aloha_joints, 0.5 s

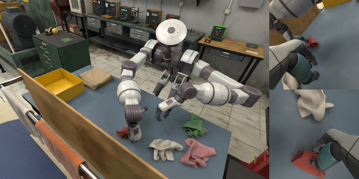R joints 130 -7 -95 40 95 -92 -21, 858 135 41, -25 -61 -75, 29 70 -66, 6, tips 23 47 152, 30 73 154, 6 73 153. L joints 120 73 -75 124 83 -63 18, 659 257 105, -1 0 -100, -82 57 0, 20, tips 21 -38 153, 30 -78 154, 6 -79 154. Torso joints 266. Base. Camera 1312 461 825, -65 -45 -61, -60 80 5
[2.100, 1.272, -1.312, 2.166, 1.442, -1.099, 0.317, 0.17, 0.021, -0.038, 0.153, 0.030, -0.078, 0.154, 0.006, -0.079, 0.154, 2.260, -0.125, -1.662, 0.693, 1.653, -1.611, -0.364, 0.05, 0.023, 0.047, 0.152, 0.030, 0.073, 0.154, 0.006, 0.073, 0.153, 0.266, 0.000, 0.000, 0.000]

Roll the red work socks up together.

[2.100, 1.272, -1.312, 2.166, 1.443, -1.099, 0.317, 0.17, 0.021, -0.038, 0.153, 0.030, -0.078, 0.154, 0.006, -0.078, 0.154, 2.236, 0.060, -1.567, 0.979, 1.637, -1.400, -0.265, 0.11, 0.021, 0.041, 0.153, 0.030, 0.075, 0.154, 0.005, 0.075, 0.155, 0.266, 0.000, 0.000, 0.000]
